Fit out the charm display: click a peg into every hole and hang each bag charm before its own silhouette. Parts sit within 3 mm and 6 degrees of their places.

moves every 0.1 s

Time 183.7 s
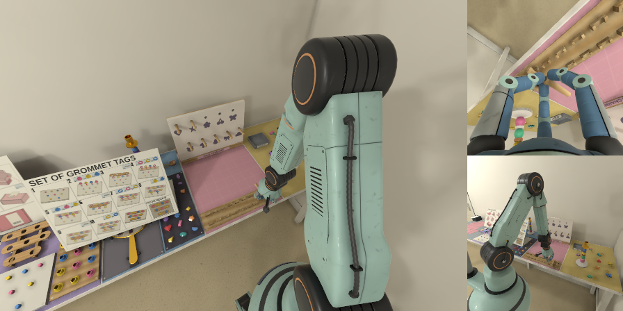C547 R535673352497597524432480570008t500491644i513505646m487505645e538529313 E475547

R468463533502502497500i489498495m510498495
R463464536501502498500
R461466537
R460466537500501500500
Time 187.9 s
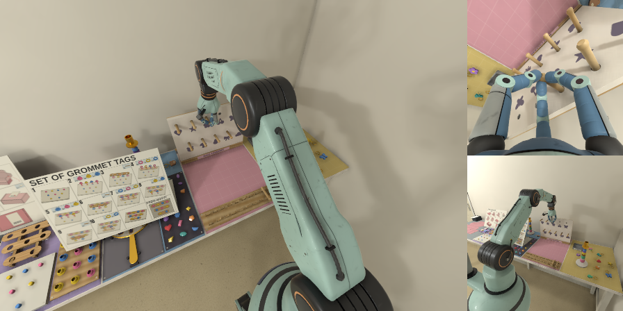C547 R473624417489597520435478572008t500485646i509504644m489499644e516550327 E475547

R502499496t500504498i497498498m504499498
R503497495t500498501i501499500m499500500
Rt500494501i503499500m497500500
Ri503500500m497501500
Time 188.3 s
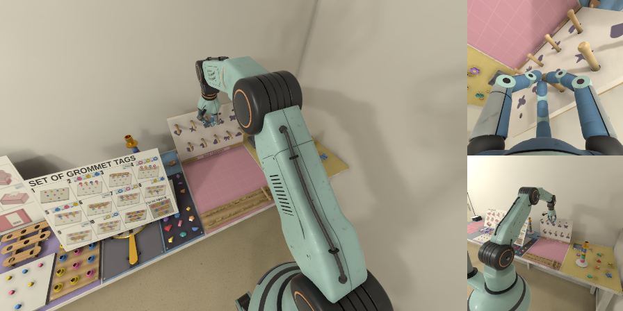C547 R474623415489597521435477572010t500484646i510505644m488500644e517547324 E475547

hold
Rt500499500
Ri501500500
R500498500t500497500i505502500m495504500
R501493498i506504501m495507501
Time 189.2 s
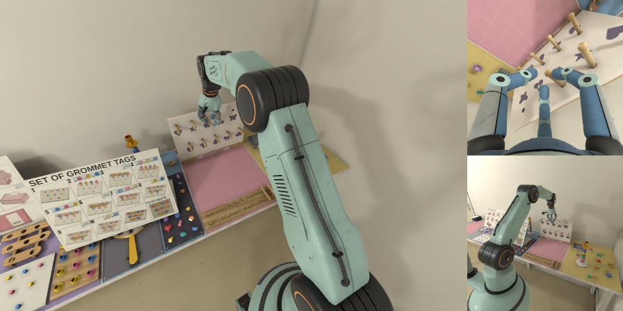C547 R476619412489597521432477570027t500478646i518510646m481510646e518543322 E475547

R524516484498489497500i501501501
R534526478496488495500
R539533473495487494500m500501500
R541536472494487495500
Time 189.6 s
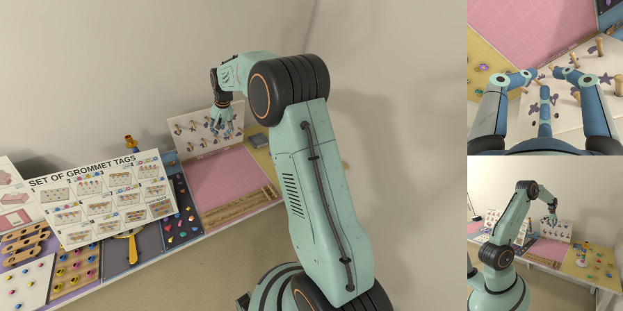C547 R490630403492599514419485557028t500478646i519511647m481511647e524538318 E475547

R541537471494488495500
R541538471494489495500
R542538471495489496500
R541537471495489497500
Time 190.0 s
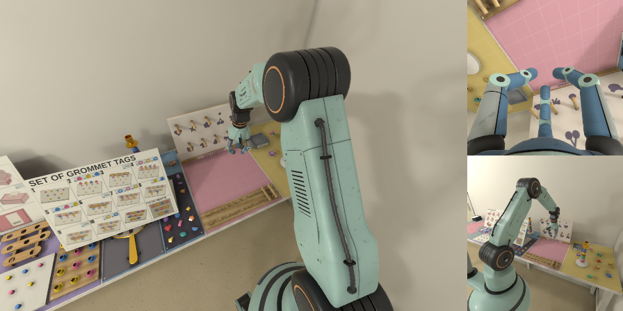C547 R508647390497600506410495543028t500478646i519511647m481511647e530535318 E475547

R540537471495489497500
R539538471495488496500
R538539472496488497500
R537541472496488498500
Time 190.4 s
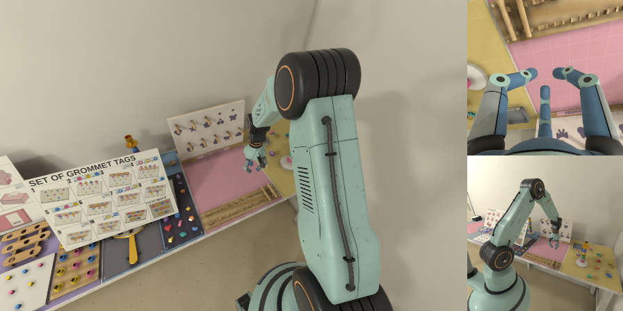C547 R526663378501600499403501526028t500478646i519511647m481511647e535537321 E475547

R533542473496488498500
R523538480498489499500
R514532486499491499500
R508526491
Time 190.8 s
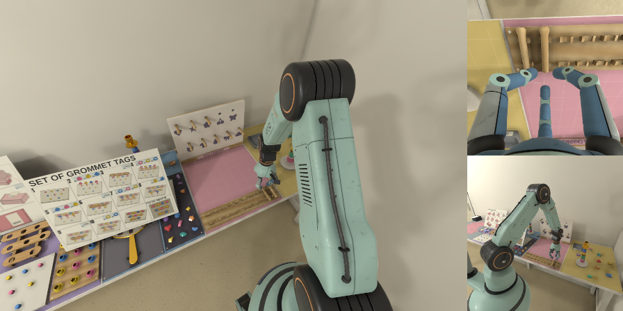C547 R536679369502600495401503511028t500478646i519511647m481511647e538543327 E475547

R505519493500498500500
R504510492
R505503490
R507493493502503498500
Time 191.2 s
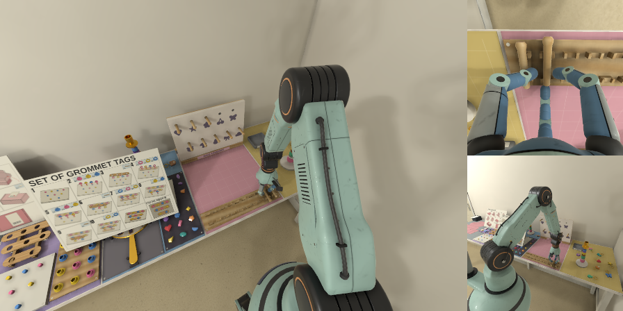C547 R539686365503600495400503508028t500478646i519511647m481511647e539545329 E475547

R510487497504507497500
R516487497507513496500
R522492495509518496500
R520496494511519498500
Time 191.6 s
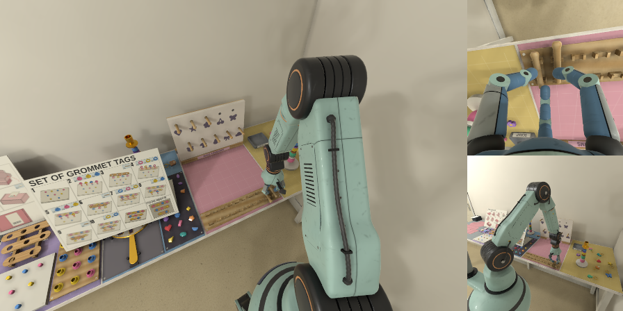C547 R546681363508600504404507527028t500478646i519511647m481511647e541540325 E475547

R517498493512519500500
R509499489511519504500
R499499483510520510500
R493499480508520513500
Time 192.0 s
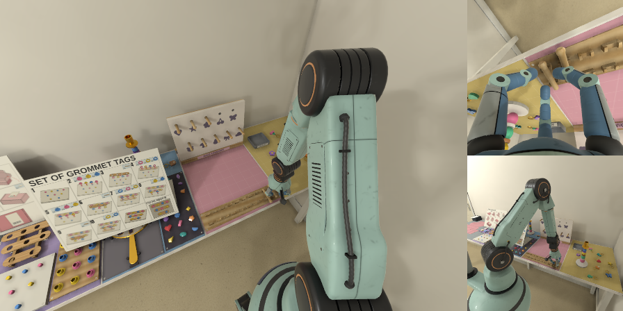C547 R550680359504598519416493553028t500478646i519511647m481511647e545536321 E475547

R490501478504518514500
R490505479500512513500
R496510484498506508500
R501511491
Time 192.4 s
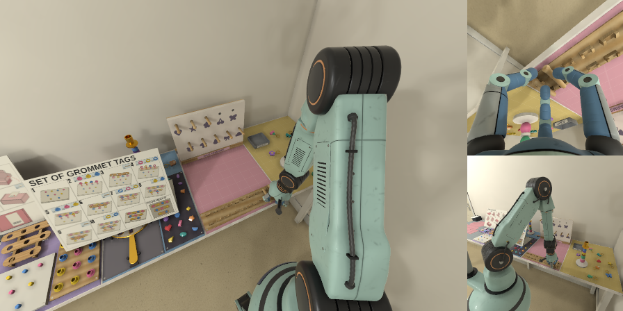C547 R547682351492597521430479568028t500478646i519511647m481511647e548536321 E475547

R501507497
hold
hold
R499504500500502501500
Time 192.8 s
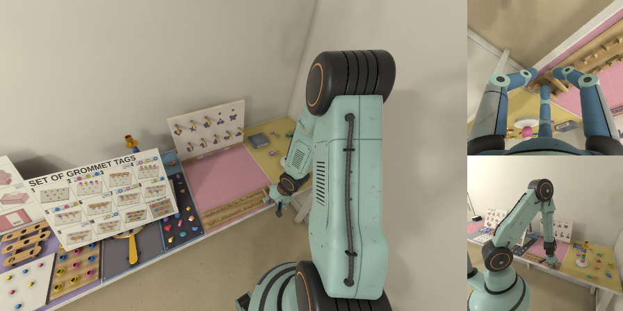C547 R547684350491597521430479568028t500478646i519511647m481511647e548537323 E475547

R499508499500503501500
R500508499
R500506500
R500503500
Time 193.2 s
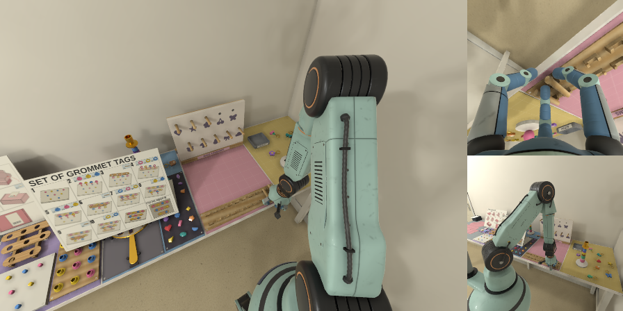C547 R547687350491597521432478570028t500478646i519511647m481511647e548540325 E475547

hold
hold
hold
Rt500511500i491495500m509494500
Rt500503499i496498498m504497498
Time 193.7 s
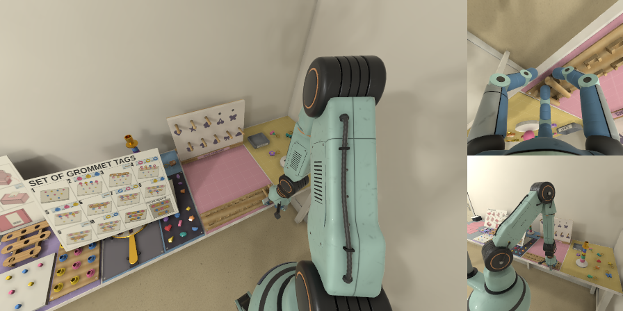C547 R547687350491597521432478570025t500480647i518511647m482511647e548540325 E475547

Rt500503500i496498500m504498500
Rt500505500i498499500m502499500
Rt500504499i496498499m505498499
Rt500507497i491495496m509495496
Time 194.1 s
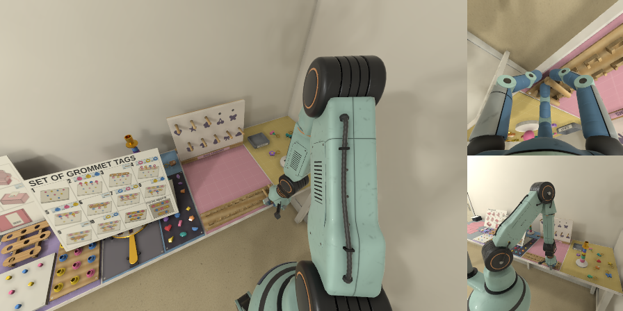C547 R547687350491597521432478570015t500487646i514508647m486508647e548540325 E475547

Rt500506496i489494494m511494494
hold
hold
hold
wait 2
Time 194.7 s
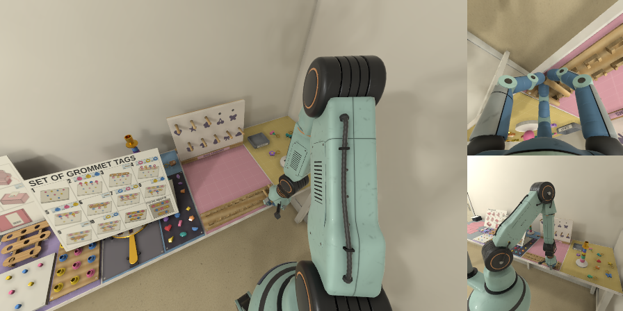C547 R547687350491597521432478570008t500491643i513505645m487504645e548540325 E475547

R500493501500500499500
R499485502501500498500
R497477508502501497500
R493471516503501496500
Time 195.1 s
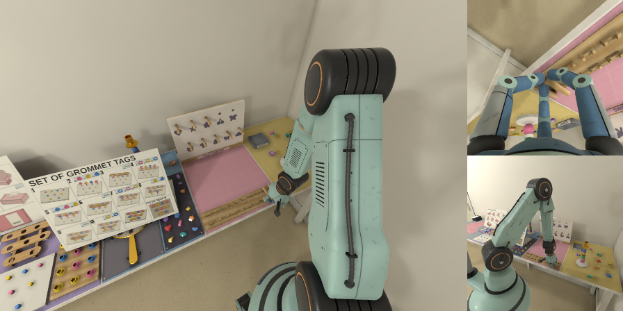C547 R546681351494597523432479570008t500491643i513505645m487505645e546535320 E475547

R485466524504502495500
R478462531504502494500
R472463535503502494500
R468465538502502496500
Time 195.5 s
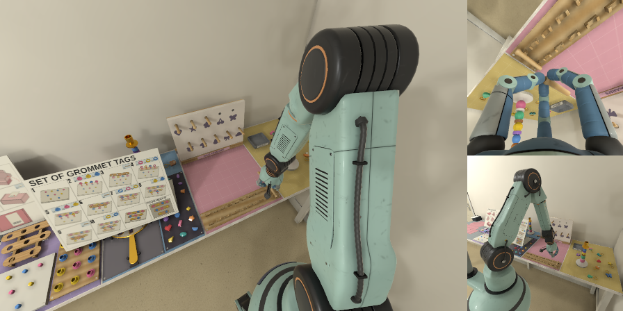C547 R537665364502596528432481571008t500491643i513505645m487505645e539527309 E475547

R466465540501502498500i489498495
R466465540500501499500
R466467540500501500500t500501500
R465467540499501501500m510498495
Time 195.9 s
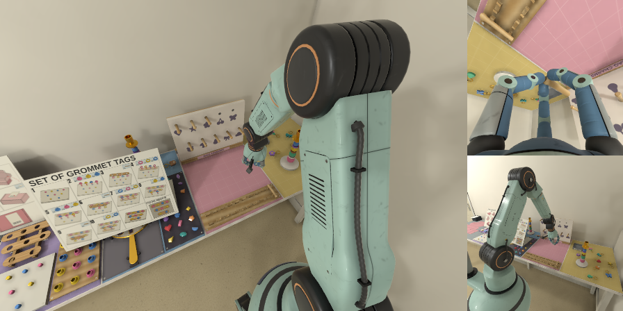C547 R522650381505596528433482572008t500491643i513505645m487504645e533526307 E475547

R466467539498501503500
R465466541498501504500
R466468540498500505500t500502499
R466468541498500506500i489499495
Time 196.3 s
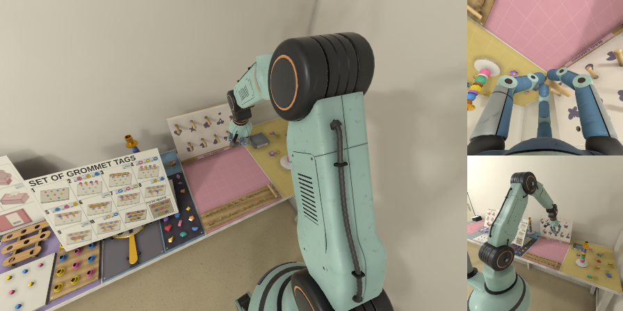C547 R508637396501597525435482574008t500491644i513505645m487505645e529530312 E475547

R470474540498500507500
R474480538499499507500
R482488529500499506500
R489494519500499504500
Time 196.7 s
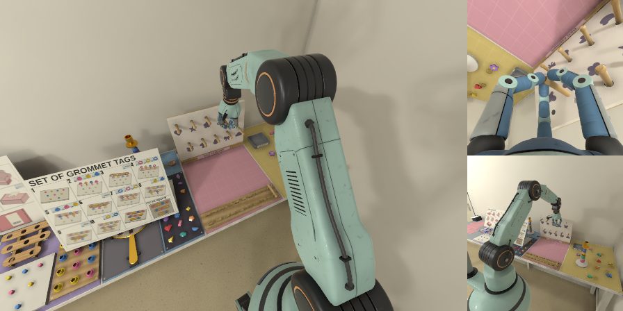C547 R495626413491597521436478574008t500491643i513505645m487505645e526539321 E475547

R496498509500500502500
hold
hold
hold
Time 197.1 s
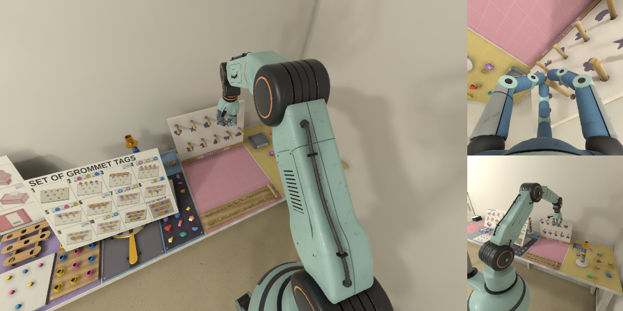C547 R494625416489597521437477574008t500491643i513505645m487505645e526541323 E475547

R499499503501498500500
R497499506501497500500
R497499507
R497499508500499501500
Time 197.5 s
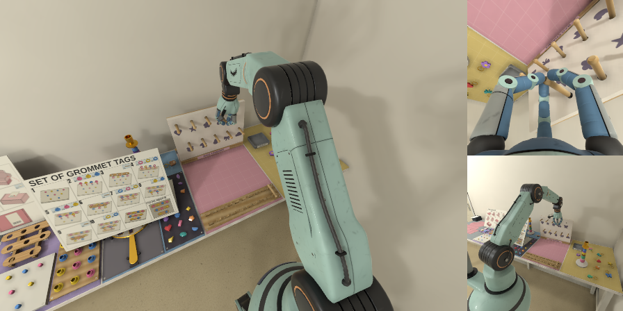C547 R493625418489597522435476572008t500491643i513505645m487505645e525543324 E475547

R497500507
R497501505
R498500503
hold
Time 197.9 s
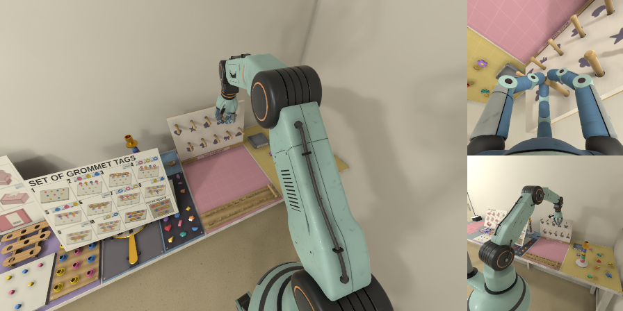C547 R492625420488597522434476571008t500491643i513505645m487505645e525545326 E475547

hold
R499500503t500503498i487497494m512497494
R497499506t500507496i483495490m517494490
R495499509i482494490m518494490
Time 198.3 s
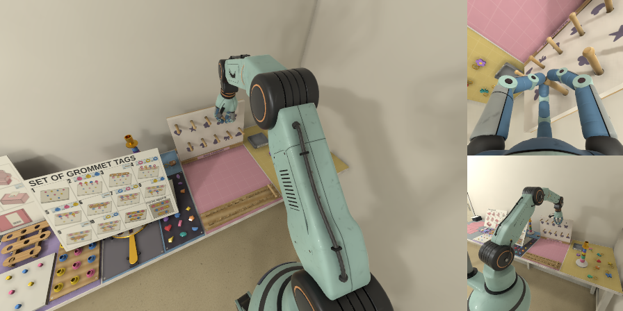C547 R491625422488597521434476571007t500492643i513505645m488504645e525546327 E475547

R495499511
R496499509
R495498510501500500500t500509496i482497491m517497491
R495500509i482499492m517498492
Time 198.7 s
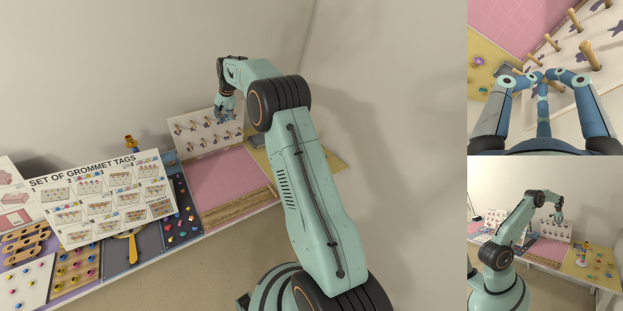C547 R489624425488597521434477572008t500488645i513502644m489501644e523551331 E475547

Ri483496491m516496491
hold
hold
R499501502
R501501499t500510495i488497494m511497494
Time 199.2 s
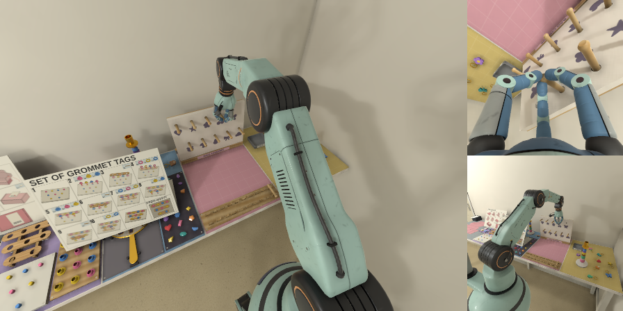C547 R489624424488597521434477572008t500486646i512501644m489500644e523550330 E475547

R502499497t500503499i496499498m504499498
R502498496t500498501i501499500m499500500
R502498497t500495501i503500500m498500500
hold
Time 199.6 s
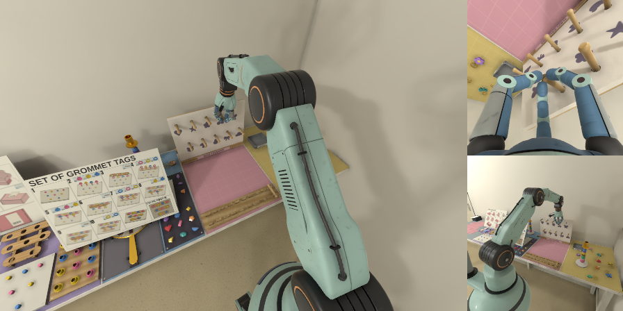C547 R490624423488597522434476571011t500486646i514502645m487502644e524548328 E475547

hold
Ri501502500m498502500
Rt500499500i501504501m498505501
R500499499t500495500i505507501m494508502
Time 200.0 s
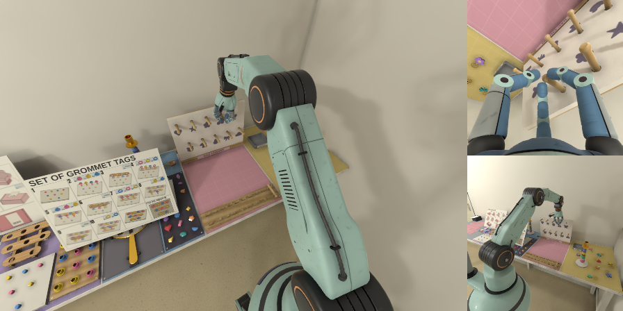C547 R490624423488597522434476571016t500482646i515504645m486503644e524548328 E475547

R501494498i505506501m495507502
R503488496i503505501
R504488495500498499500m498503501
R506492493500496499500
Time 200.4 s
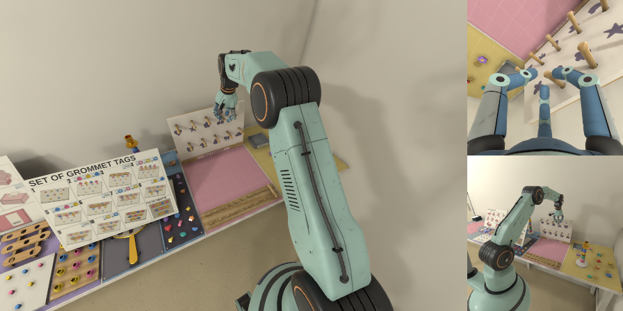C547 R491620421488597522433476571028t500478646i519511646m481510646e525545326 E475547

R514504489500493498500
R523515483498489496500
R530526476496487495500
R535533471494487495500
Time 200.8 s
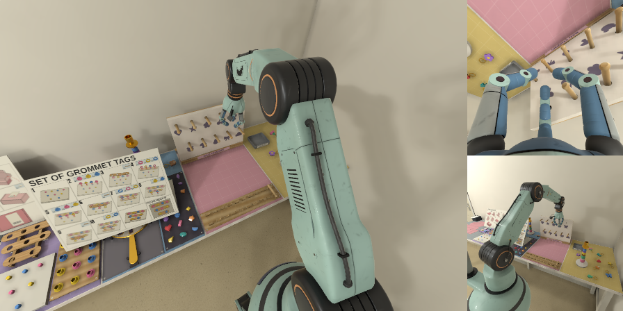C547 R501626414490598518422481560028t500478646i519511646m481511647e529540322 E475547

R536535469494488495500
R537537468494488494500
R536537468494488495500
R535538469494489496500
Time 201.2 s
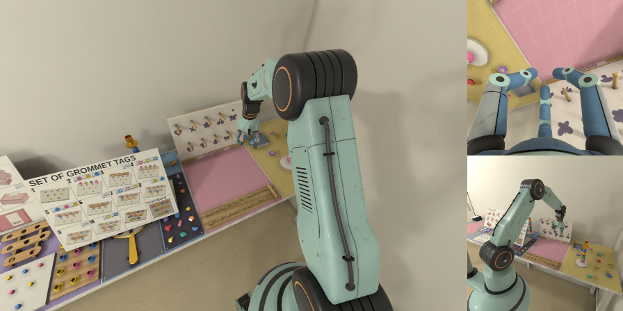C547 R517642400495600508411492546028t500478646i519511646m481511647e534537321 E475547

R535538469494489496500
R535539468495489496500
R534538468495489497500
R533540468495488498500
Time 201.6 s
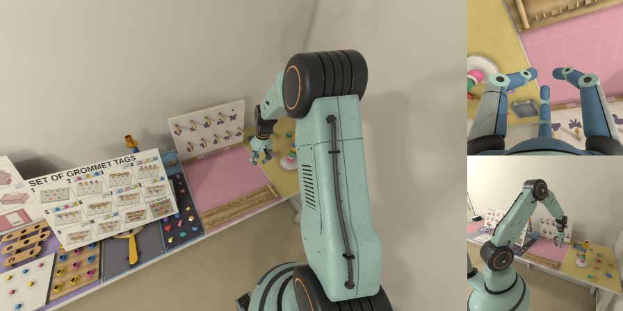C547 R533659386500600500405500531028t500478646i519511646m481511647e539538322 E475547

R530541470496487498500
R527542472497488498500
R520538479498489499500
R512533485499491499500
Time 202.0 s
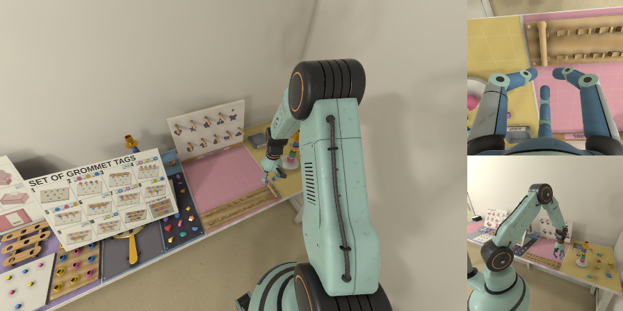C547 R544677374502600496401503513028t500478646i519511646m481511647e543543328 E475547

R507525490499495499500
R504518493
R503510492
R504502491
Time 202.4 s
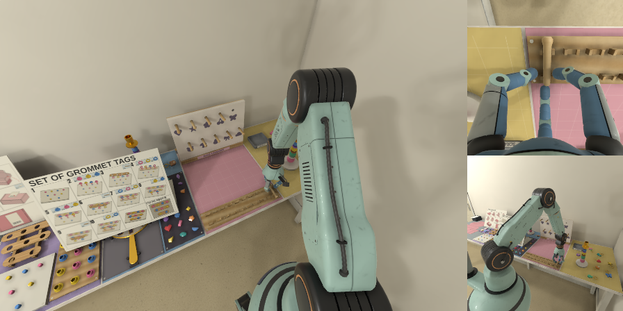C547 R547686370503600495400504508028t500478646i519511646m481511647e543547331 E475547

R507494494502503499500
R511489498504506497500
R519487499506511494500
R526489498509515493500
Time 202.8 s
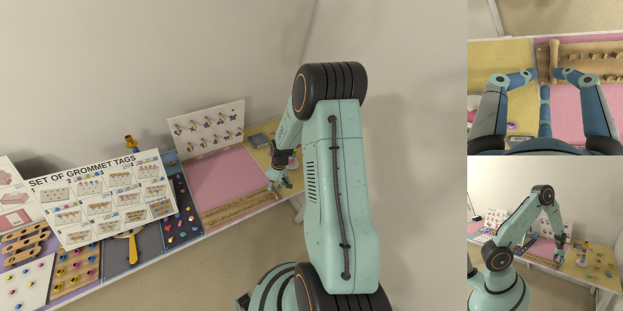C547 R552682368508600500402508518028t500478646i519511646m481511647e545543328 E475547

R525494496512517495500
R520498495513518498500
R511499494511516502500
R505499494509513504500
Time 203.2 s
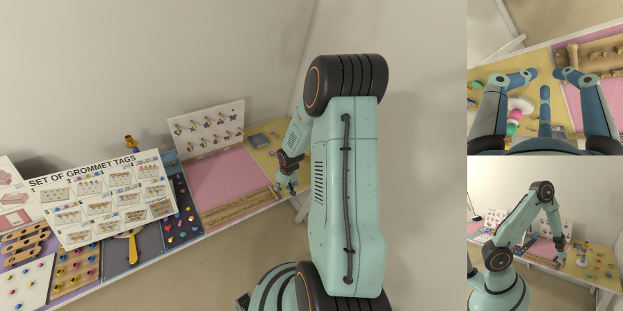C547 R561680367512598515410505543028t500478646i519511646m481511647e548539324 E475547

R501499492508513505500
R494500486507514510500
R489500481506515513500
R486501478503514514500
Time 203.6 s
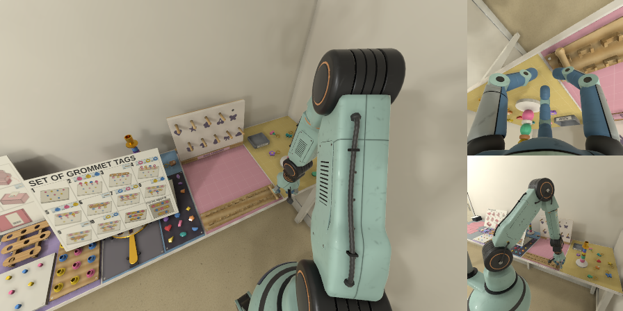C547 R559680362503597524421488560028t500478646i519511646m481511647e551536321 E475547

R485505477499511514500
R492510483497506510500
R499512490497502505500
R501508495
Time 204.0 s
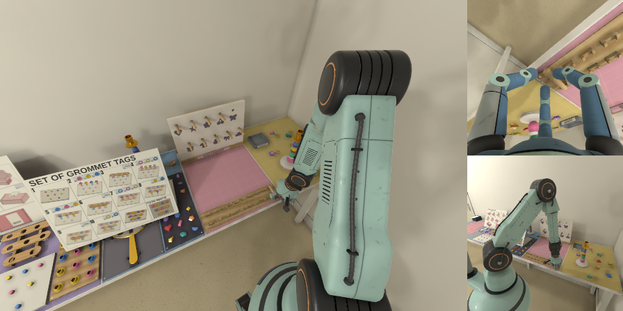C547 R555683354491597522430478568028t500478646i519511646m481511647e554538323 E475547

hold
hold
hold
R500505500500501500500
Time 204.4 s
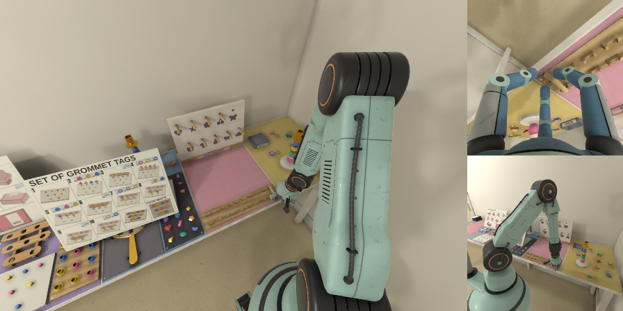C547 R555684354491597521430478568028t500478646i519511646m481511647e554538323 E475547

R499509500500502500500
R499508500
R500506500
hold
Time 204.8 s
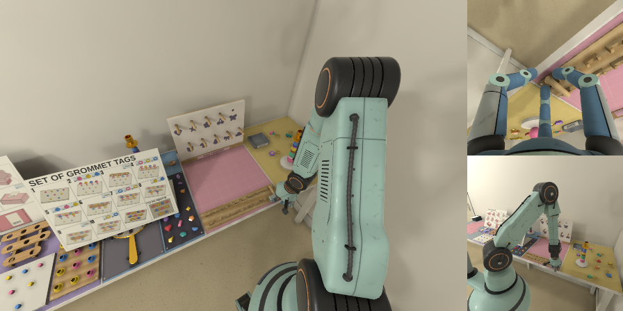C547 R555687354491597521432479570028t500478646i519511646m481511647e554541326 E475547

hold
hold
Rt500511500i491495500m510495500
Rt500502500i497498499m504498499
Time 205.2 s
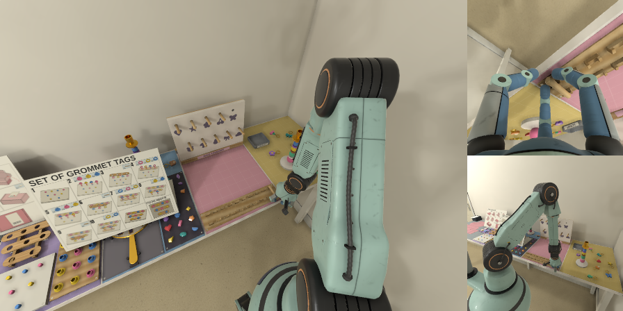C547 R555687354491597521432478570020t500482647i516509647m484509647e554541326 E475547

Rt500503500i497498500m504498500
Rt500503500m501499499
Rt500505499i495497499m506497498
Rt500507497i491495496m510494495
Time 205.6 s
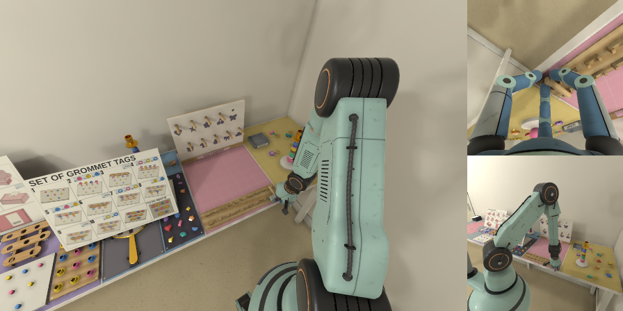C547 R555687354491597521432478570014t500486646i514508646m487507646e554541326 E475547

Rt500507496i488494494m512493494
hold
Rt500503499i490497495m510497495
hold
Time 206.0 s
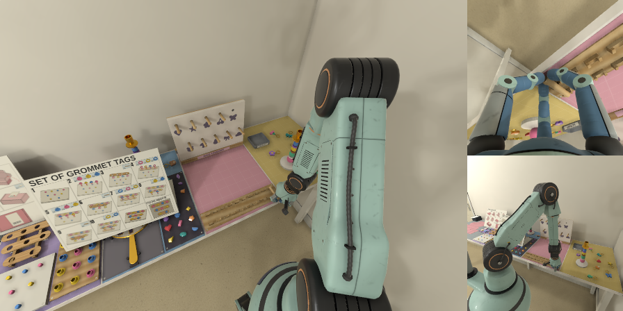C547 R555687354491597521432478570009t500490644i514505645m488504645e554541326 E475547

hold
hold
R499493501500501499500
R499485502501501499500
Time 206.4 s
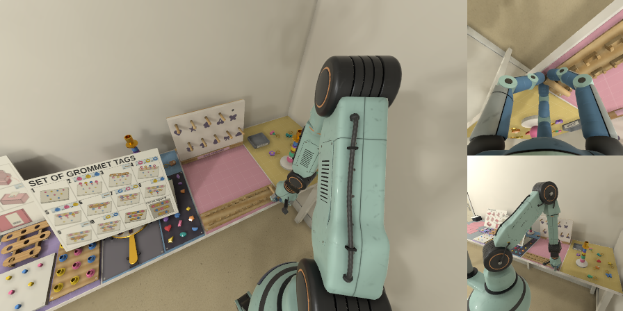C547 R555685354492597522432479570008t500491644i514505645m488504645e554540325 E475547

R496477507503501498500
R493471514504501496500
R487466524505501493500
R481464533505502491500
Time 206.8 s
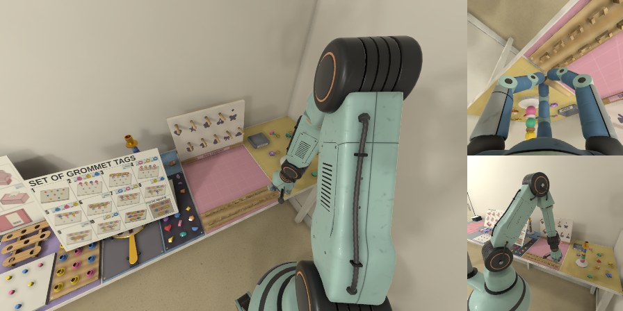C547 R551672362500596528431480570008t500491644i514505645m488504645e548531316 E475547

R477463540505503491500
R475463544504503493500i489498496
R472464544502503496500
R470466542500502498500
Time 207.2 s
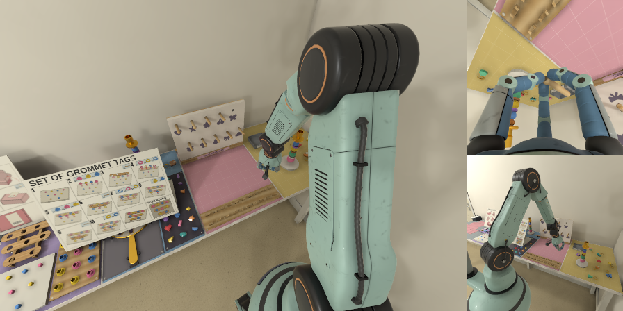C547 R539656381510594532433482572008t500491644i514505646m488504645e539527309 E475547

R470467542499502500500
R470466543498502501500
R471465543498501503500i489499495
R472465544498500505500
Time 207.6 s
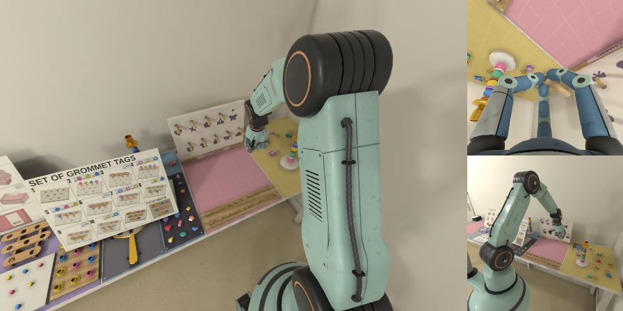C547 R526640399508596528435483574008t500491644i513505646m488504645e535529311 E475547

R473467544497500507500
R473469544497500508500
R475473541497499509500
R478480537497498509500
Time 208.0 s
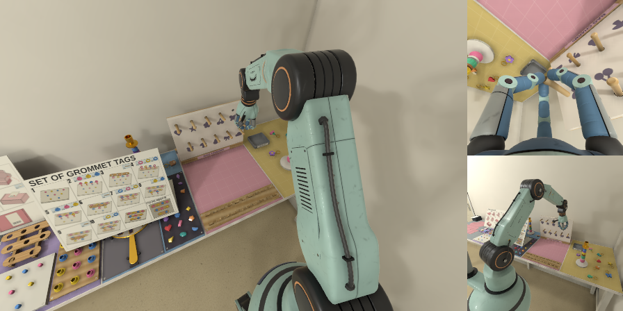C547 R514628417496597523436480575008t500491644i513505646m488504645e533537321 E475547

R485488528499498507500
R491495519500499505500
R496497509m510498495
hold
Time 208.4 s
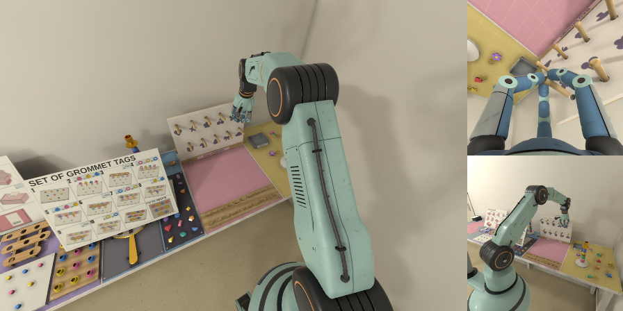C547 R510625423490597521437477574008t500491644i513505646m488504645e532544327 E475547

R500499500501500501500
hold
R501500501
hold
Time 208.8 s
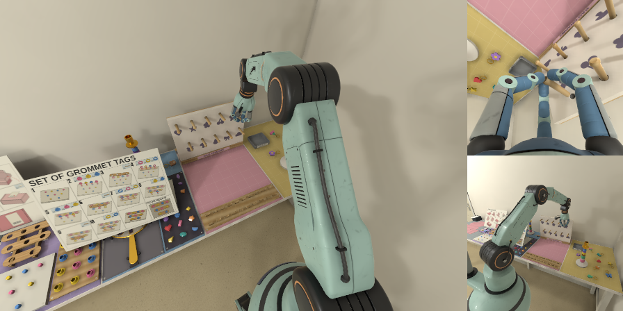C547 R510625424489597522437476574008t500491644i513505646m487504645e533544327 E475547

R499500503500498500500
R497499506500497500500
R497499508500497500500
R497500508
